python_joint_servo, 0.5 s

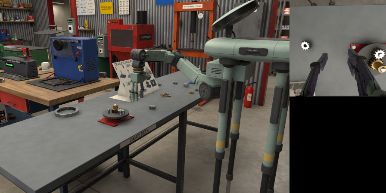R joints 28 112 -73 110 -64 97 -92, 587 228 957, 1 1 -100, 3 100 1, 54. Torso joints 583. Base. Camera -277 1337 1379, 57 -77 -29, -81 -59 0
arm.servo_j([0.492, 1.946, -1.281, 1.923, -1.124, 1.687, -1.602])
arm.gripper.move(0.054)
torso.move(0.583)
base.move(0.000, 0.000, 0.000)

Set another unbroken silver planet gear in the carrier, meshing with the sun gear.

arm.servo_j([0.835, 1.849, -1.206, 2.138, -1.138, 1.710, -1.714])
